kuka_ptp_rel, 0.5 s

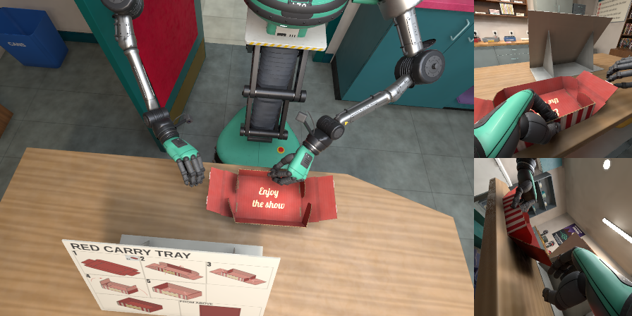R joints 65 68 -103 89 -126 -31 172, 539 -258 54, 71 24 -66, 32 73 60, 26, tips 15 26 125, 21 67 126, 4 68 125, -12 68 122, -28 70 109. L joints 44 40 -72 100 25 -29 80, 493 -15 40, 4 -63 -78, -99 10 -14, 0, tips 16 -40 124, 21 -51 126, 5 -50 125, -13 -47 121, -27 -49 110. Torso joints 342. Base. Camera 778 -133 765, -41 0 -91, -8 100 4

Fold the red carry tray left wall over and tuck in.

R: PTP_REL {A1 5.27, A2 -8.41, A3 -5.31, A4 -9.55, A5 -4.16, A6 -0.64, A7 -0.41}
L: PTP_REL {A1 3.34, A2 -0.57, A3 -2.22, A4 -1.69, A5 7.31, A6 -1.28, A7 -2.14}
